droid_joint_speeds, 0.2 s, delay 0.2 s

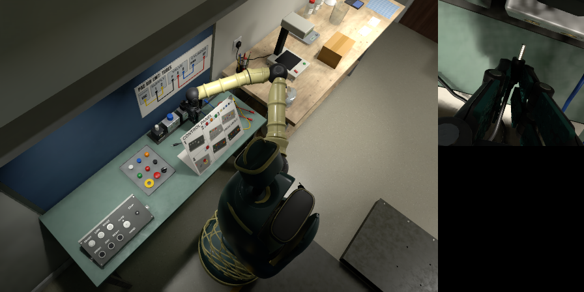R joints 124 54 55 116 -74 -77 57, 651 -267 82, -2 0 -100, -5 -100 0, 12. Torso joints 555. Base. Camera -24 521 1603, 25 -42 -87, -78 -62 8

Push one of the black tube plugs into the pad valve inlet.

[-0.02, -0.01, -0.02, 0.00, -0.02, 0.03, 0.00, 1.00, 0.000, 0.000, 0.000, 0.00]
